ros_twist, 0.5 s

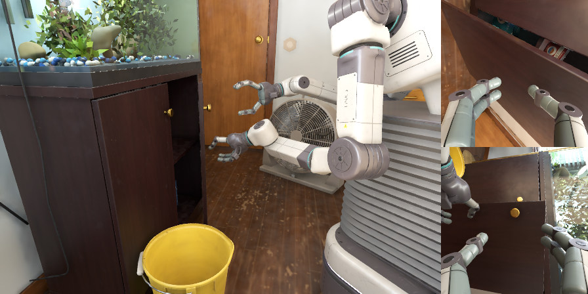R 613 293 671, 23 96 -17, 3 17 99, 89, tips 0 -54 146, 12 53 147, -12 52 147. L 624 397 464, 76 42 -49, 16 61 78, 44, tips 0 31 146, 12 -30 147, -12 -30 147. Camera -270 887 852, 82 -47 -34, -50 -87 -1

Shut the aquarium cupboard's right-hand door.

right_twist: {linear: {x: -0.002, y: -0.020, z: 0.004}, angular: {x: 0.00, y: 0.00, z: 0.00}}
right_gripper: {position: 0.090}
right_thumb: {thumb_x: 0.000, thumb_y: 0.000, thumb_z: 0.000}
right_index: {index_x: 0.000, index_y: 0.000, index_z: 0.000}
right_middle: {middle_x: 0.000, middle_y: 0.000, middle_z: 0.000}
left_twist: {linear: {x: 0.079, y: 0.115, z: 0.001}, angular: {x: 0.05, y: -0.05, z: -0.03}}
left_gripper: {position: 0.044}
left_thumb: {thumb_x: 0.000, thumb_y: 0.000, thumb_z: 0.000}
left_index: {index_x: 0.000, index_y: 0.000, index_z: 0.000}
left_middle: {middle_x: 0.000, middle_y: 0.000, middle_z: 0.000}
